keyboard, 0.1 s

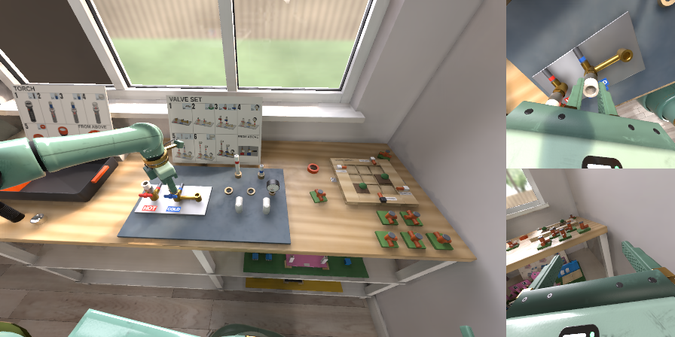R 553 564 -7, 37 7 93, 93 3 -37, 110. L -291 494 396, 0 100 0, 69 0 -73, 25. Camera 595, 0 71 70, 100 0 0

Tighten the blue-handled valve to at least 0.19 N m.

L> x10
